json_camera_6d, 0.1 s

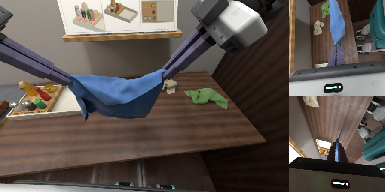R 64 -66 284, -51 50 70, 11 85 -52, 10. L -202 -43 263, 48 41 78, 11 85 -51, 2. Base. Head 3 49. Camera 1304, 0 -66 -75
{"right": {"position": [0.064, -0.066, 0.284], "rotation": [0.852, 0.190, 0.488, 0.109, 0.847, -0.520], "gripper": 0.010}, "left": {"position": [-0.202, -0.043, 0.263], "rotation": [0.872, -0.334, -0.358, 0.115, 0.850, -0.514], "gripper": 0.002}, "base": [0.000, 0.000, 0.000], "head": [0.052, 0.850]}

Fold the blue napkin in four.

{"right": {"position": [0.064, -0.067, 0.282], "rotation": [0.852, 0.189, 0.488, 0.109, 0.849, -0.518], "gripper": 0.001}, "left": {"position": [-0.202, -0.043, 0.262], "rotation": [0.871, -0.335, -0.360, 0.115, 0.851, -0.512], "gripper": 0.002}, "base": [0.000, 0.000, 0.000], "head": [0.050, 0.848]}
